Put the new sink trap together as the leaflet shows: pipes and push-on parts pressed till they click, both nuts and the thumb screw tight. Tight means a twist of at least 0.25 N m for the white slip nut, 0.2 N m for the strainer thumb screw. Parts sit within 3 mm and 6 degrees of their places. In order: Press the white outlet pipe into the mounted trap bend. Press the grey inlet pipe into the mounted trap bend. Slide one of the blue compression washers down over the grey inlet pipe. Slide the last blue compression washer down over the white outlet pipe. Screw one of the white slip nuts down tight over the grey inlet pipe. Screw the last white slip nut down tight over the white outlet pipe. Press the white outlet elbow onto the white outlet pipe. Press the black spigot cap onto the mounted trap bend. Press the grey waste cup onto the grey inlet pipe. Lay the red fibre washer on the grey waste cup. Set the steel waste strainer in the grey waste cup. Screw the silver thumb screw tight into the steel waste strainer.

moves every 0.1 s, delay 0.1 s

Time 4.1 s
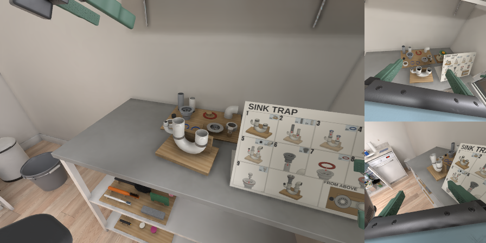C534 R564551284432540561568505573110e618588205 L467497334556546569576504436110e370502269

hold
R500496500e503494497 L500496499
R500488499e506481492 L499488499e500486493
R500480499e507470489 L499480498501500500500e500476489
R500475499501500500500e507465489 L499475498e500471489
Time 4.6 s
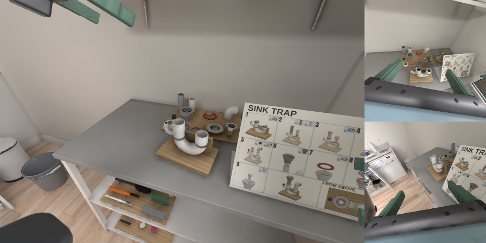C534 R565550285432540561568505573110e620588205 L467496334556545569576504436110e371502268

R500475500e505466491 L500475499e501470490
R500480500e503470491 L500479501e501471491
R500488501e501476489 L501489502499500500500e500475493
R500498501499500500500e501487491 L501498503e501485496
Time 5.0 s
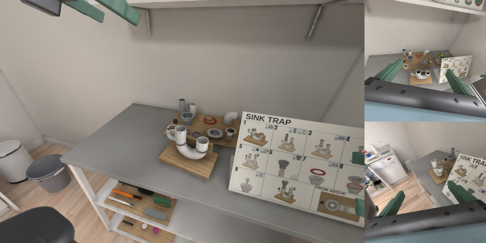C534 R566550288432540561568504573110e624584204 L469497337556545569576504436110e373500267

hold
hold
hold
hold
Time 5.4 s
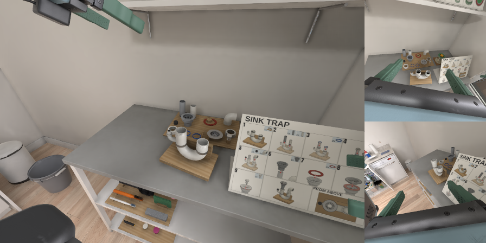C534 R567552289432540561568505573110e625582202 L470499339556546569576504436110e374498267

R500499500 B501501500
B505506498
B513514494
B519521491
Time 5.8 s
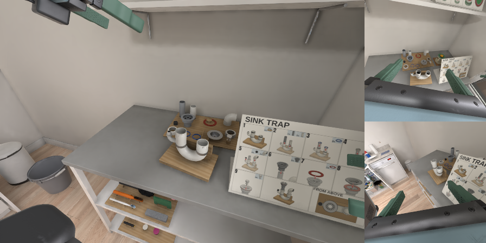C533 R567552289432540561568504573110e625582203 L470499339556545569576504436110e373498266

L499502505499500500500 B522524489
B520522491
B514515494
L501498496 B506507497
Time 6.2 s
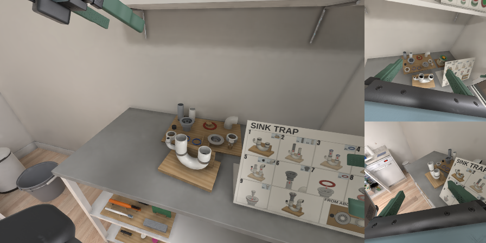C534 R567552289432541561568505573110e626582200 L470499339556546569576503436110e374498264

B505506497
B511512494
B518520491
B521525490
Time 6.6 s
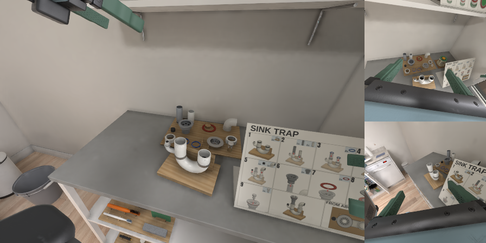C533 R567552289432540561568504573110e625582203 L470498339556545569576504436110e373498266

B519523491
B514517493
R502499496 B507508497
B505506498
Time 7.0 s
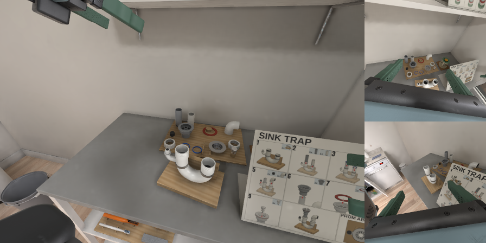C534 R567552289432541561568505573110e625582201 L470499339556546569576503435110e374498265

B509511495
B515520492
B519525490
B519524490
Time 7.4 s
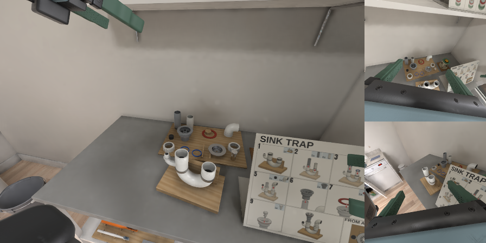C533 R567552289432540561568505573110e625582202 L470499339556546569576504436110e374498265

B515518493
B508510496
B504505498
B506509496
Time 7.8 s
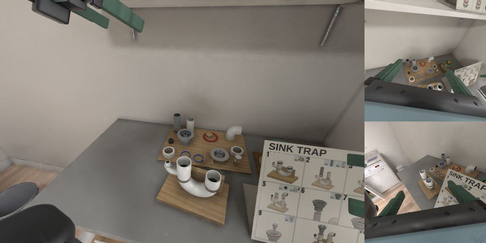C534 R567552289432540561568505573110e625582202 L470499339556546569576504435110e374498266

B513518493
B518524490
B518525490
B515521492
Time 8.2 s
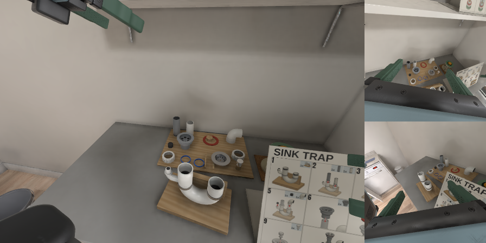C534 R567552289432540561568505573110e626582201 L470499339556546569576504436110e375498264

B509512495
hold
hold
hold
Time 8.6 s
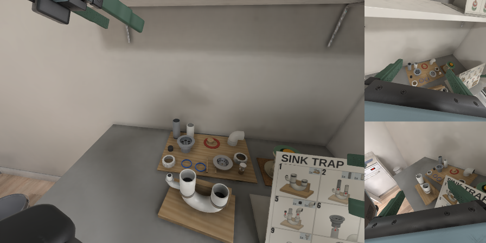C534 R567552289432540561568505573110e625582202 L470499339556546569576504435110e374498267

hold
hold
hold
hold
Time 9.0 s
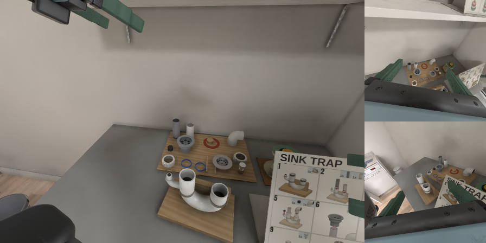C534 R567552289432540561568505573110e625582202 L470499339556546569576504436110e374498266

L493521505502499501460
L485542511503498502460
L483550514503499502460
L485550515503499502461
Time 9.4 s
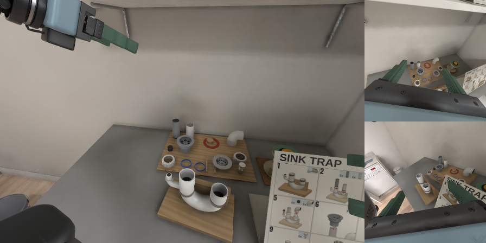C534 R567552289432540561568505573110e625582202 L465510342554545571577507437083e370503268

L487550515503498502500
L488550515503498502500
L490550516503498502500
L492551517503497502500
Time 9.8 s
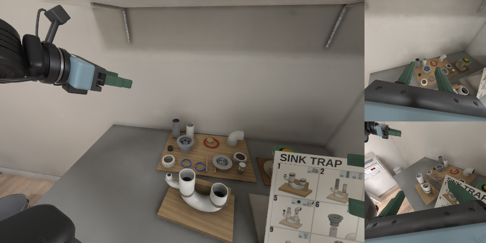C534 R567552289432540561568505573110e625582202 L459532349551543575579512439051e364518272

L493550518502497502500
L495549520501497502500
L499549522501497501500
L502549524500496501500
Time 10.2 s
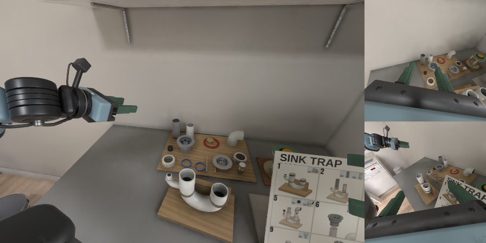C534 R567552289432540561568505573110e625582202 L457554358547542578581516443051e363529278

L507547526499496501500
L511545527499496501500
L516542528498496501500
L521538529497495501500
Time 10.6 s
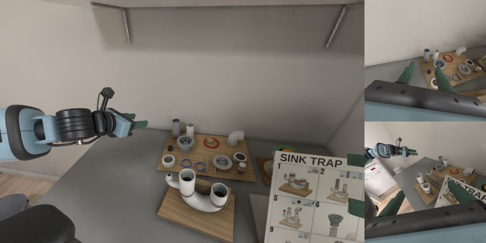C534 R567552289432540561568505573110e625582202 L460575369542543580584516448051e367548290

L526534530496495500500
L531530531495496500500
L536525531495496500500
L539520530494495499500
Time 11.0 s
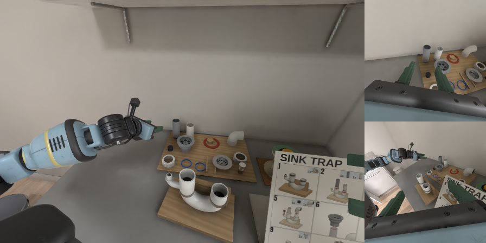C534 R567552289432540561568505573110e625582202 L472590383536549579587512452051e382574303

L541517530493495499500e554521525
L543514529493496499500e555512524
L544511529493497498500
L543511528494497498500
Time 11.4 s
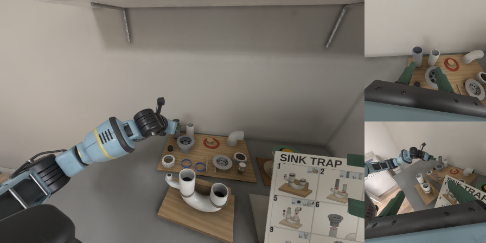C534 R567552289432540561568505573110e625582202 L490598395532557575590506457051e406585314

L535512525495497498500
L527515520496498499500
L518512516498498499500
L512508512499499499500
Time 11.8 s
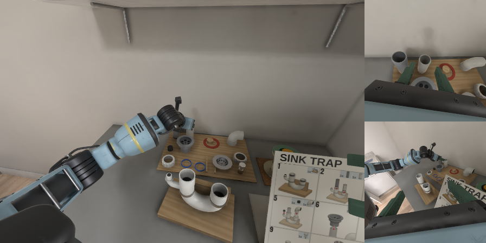C534 R567552289432540561568505573110e625582202 L505605405531563572592501460051e427586319

L505503506
hold
hold
hold
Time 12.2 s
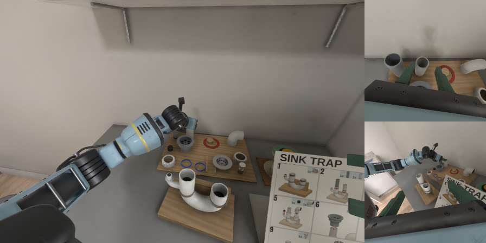C534 R567552289432540561568505573110e625582202 L507606407531563572592500460051e432586320

L500513510
L500526519
L503527521
L505519518
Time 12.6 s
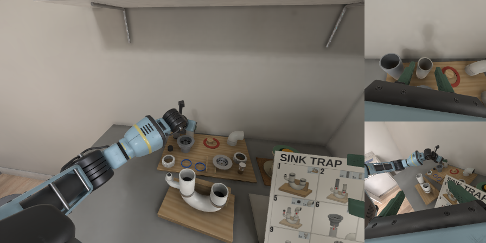C534 R567552289432540561568505573110e625582202 L507614413531563571592500460051e435586320

L506512512
L504508507
L501504503
hold
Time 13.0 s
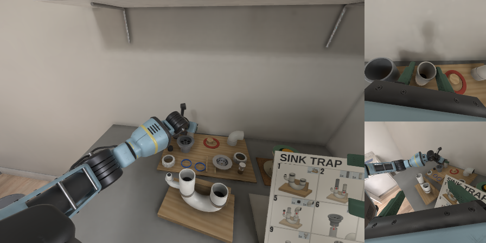C534 R567552289432540561568505573110e625582202 L509619417531563572592500460051e441585320

L500500500
L500499500500500500460
L500500500500500500460
L500500500500500500460
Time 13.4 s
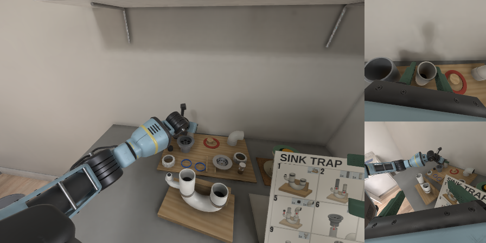C534 R567552289432540561568505573110e625582202 L509619417531563572592500460040e441585320

L500500500500500500490
L500500500500500500490
L500500500500500500490
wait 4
L500485500
L501468498500501500500
L508459489500506500500
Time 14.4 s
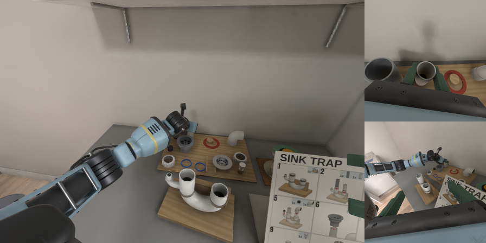C534 R567552289432540561568505573110e625582202 L509616417531563572592500460038e441585320

L516460479499512500500
L521463470499515500500
L522468463500515500500
L522472458500515500500
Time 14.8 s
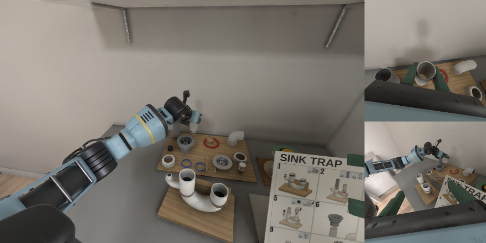C534 R567552289432540561568505573110e625582202 L515599409541563566585500447038e437580322

L521475455500515500500
L519477453500515500500
L517480451499515500500
L514482450499515500500
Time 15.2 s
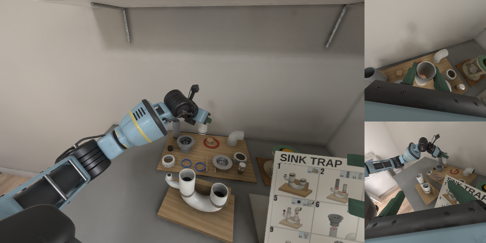C534 R567552289432540561568505573110e625582202 L524587390555562556571500430038e432579323

L512484448500516500500
L509486446500516500500
L506488446499515500500
L503490445499515500500
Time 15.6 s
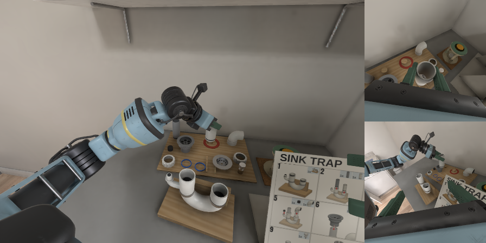C534 R567552289432540561568505573110e625582202 L529580368566562542553501415038e428579322

L500492445499515500500
L497494445499515500500
L494496445500515500500e486499498
L490498445500516500500
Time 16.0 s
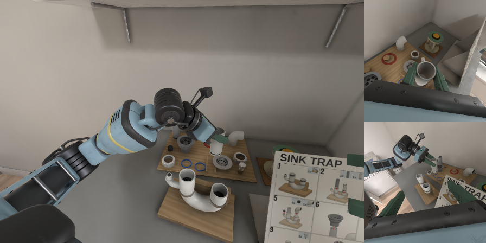C534 R567552289432540561568505573110e625582202 L530576344573563526533500406038e424580321

L487500446499516500500
L484503446499515500500
L482506447499515500500
L480509450499516500500
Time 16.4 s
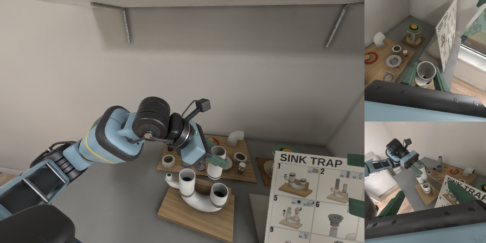C534 R567552289432540561568505573110e625582202 L525575320577563509511501401038e416580319

L479512456499516500500
L482515467499515500500
L488517479499514500500
L494511490500509500500
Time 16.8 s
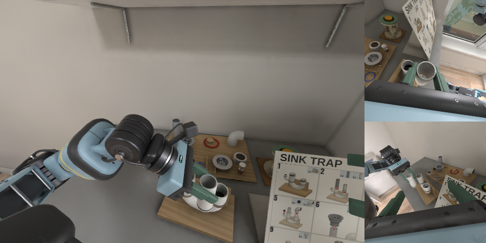C534 R567552289432540561568505573110e625582202 L516580301577563491488500401038e407583315

L499504497500503500500
hold
hold
L512499514
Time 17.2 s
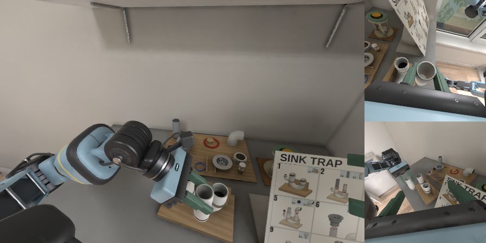C534 R567552289432540561568505573110e625582202 L515583299576563485480500402038e405584314

L524498528
L527498531
L525497529
L521497524
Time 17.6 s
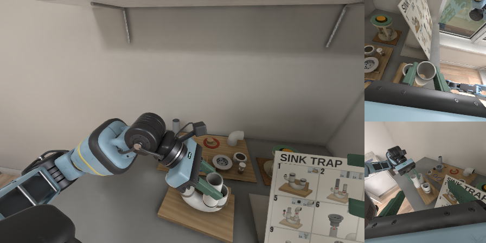C534 R567552289432540561568505573110e625582202 L523583308576563484480500402038e413584316

L517499519
L509503511
L503507504
L500509501
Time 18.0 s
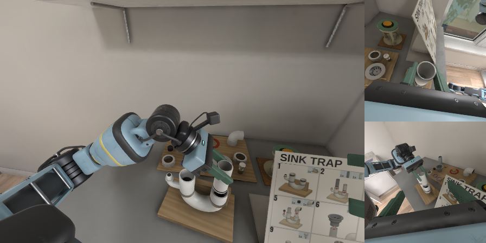C534 R567552289432540561568505573110e625582202 L530583316576563484480500402038e421584319

L499509500
L500509500
L500509500
L500507500
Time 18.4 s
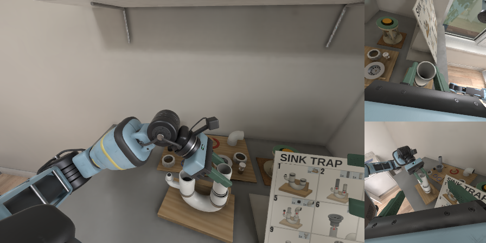C534 R567552289432540561568505573110e625582202 L530586316576563485480500402038e420586318

hold
hold
hold
L500511500
L500522500
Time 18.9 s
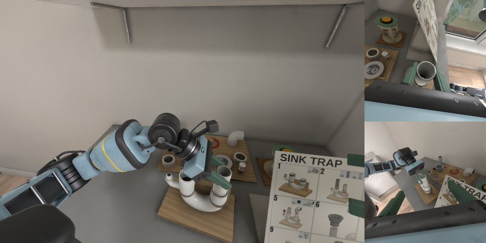C534 R567552289432540561568505573110e625582202 L530588316576563485480500402038e419587317

L500522500500500501500
L501516500501500503500
L501517500501500504500
L502522500500500505500
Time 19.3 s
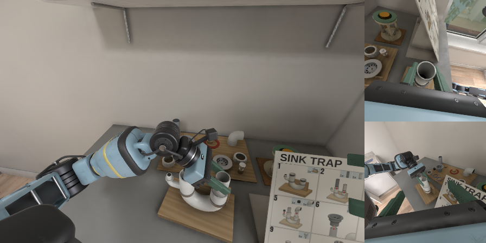C534 R567552289432540561568504573110e625582203 L530594316576563485480501402038e419589316

L502523501
L502521500
L501515501500500503500
L500509501499500502500
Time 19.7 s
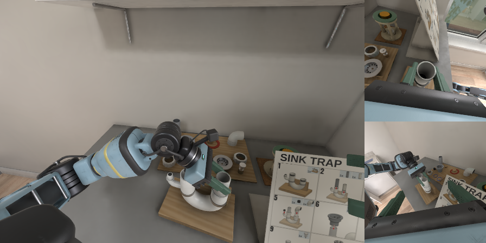C533 R567552289432540561568504573110e625582203 L531595317576563486481501402039e419590316

L500507501
hold
hold
hold
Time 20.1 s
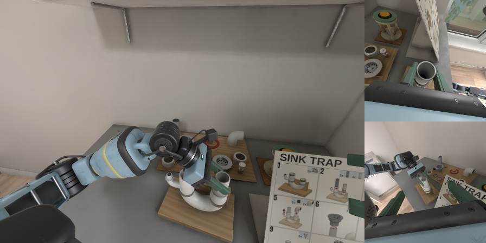C534 R567552289432540561568504573110e625582203 L530594316576563486481501402038e418589316

L500501501499500501500
L500496501499500500500
L500495501
hold
L499496499
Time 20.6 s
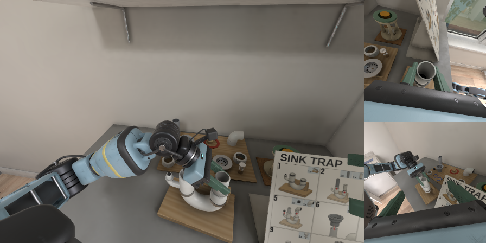C534 R567552289432540561568505573110e625582202 L530594316576563485481500402038e418589315

hold
hold
L500500500
L500502500500500501518
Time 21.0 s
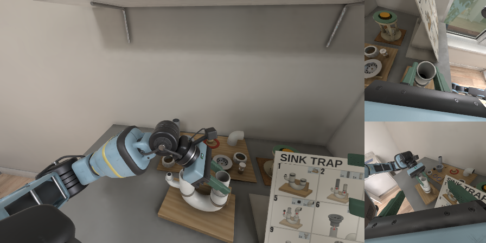C534 R567552289432540561568505573110e625582202 L530593316577562485481500402038e418589315

hold
L499501500
hold
hold
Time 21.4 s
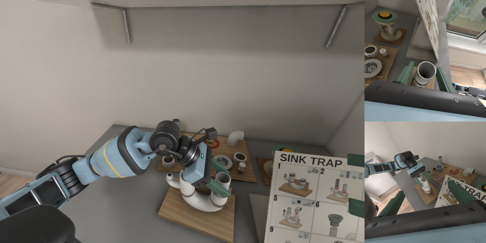C534 R567552289432540561568505573110e625582202 L530594316576563485481500402056e418589315

hold
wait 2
L490489502
L480478506e482484503
L476474517501495499500
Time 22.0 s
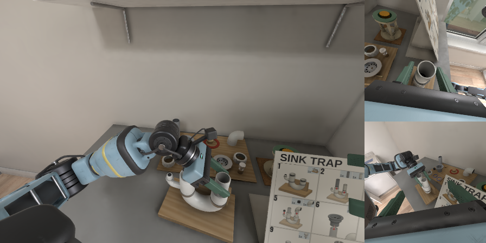C534 R567552289432540561568505573110e625582202 L528592316576563485481499402056e417588315

L479477527500490499500
L484486539499486499500
L489494549500483499506
L491500553500482498500
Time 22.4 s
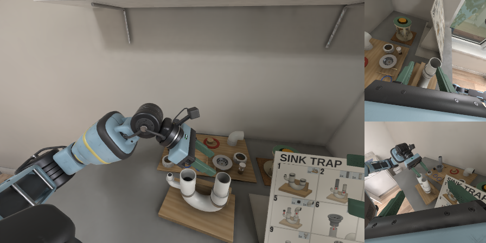C534 R567552289432540561568505573110e625582202 L519583328578562495494500400056e409582316

L490502553500482498500
L487505552500482498500
L486507551501482498500
L484509550501482499500
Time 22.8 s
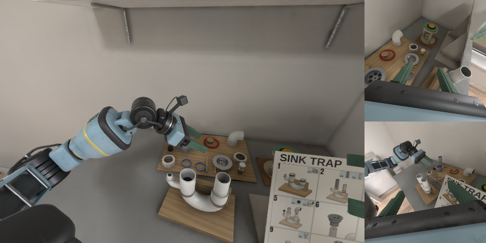C534 R567552289432540561568505573110e625582202 L514584351578560516521499402062e406581315

L482509550501482499500
L480510549501482498500
L479512547501482498500
L477513546501482499500
